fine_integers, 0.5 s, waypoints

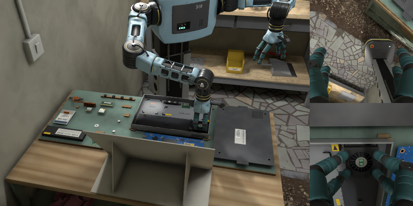R 542 -144 56, 0 0 -100, 83 -56 0, 39, tips 19 -28 131, 19 28 131, -19 28 131, -19 -28 131. L 415 269 219, 0 0 -100, 0 -100 0, 112, tips 19 66 131, 19 -66 131, -19 -66 131, -19 66 131. Base. Camera 1407 -665 925, -75 27 -60, 36 93 -3
54158,-14446,5561,27742,14684,-23,3941,1863,-2802,13054,1857,2758,13111,-1857,2769,13109,-1857,-2782,13116,41478,26929,21867,-31390,-4,-1,11170,1857,6610,13105,1857,-6605,13105,-1857,-6605,13105,-1857,6613,13102,0,0,0

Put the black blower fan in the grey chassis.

54054,-14478,4701,27748,14688,-23,2453,1862,-1720,12776,1857,958,12611,-1857,974,12609,-1857,-993,12619,41495,26948,21855,-31390,-4,-18,11170,1857,6610,13105,1857,-6605,13105,-1857,-6605,13105,-1857,6613,13102,1,0,-1
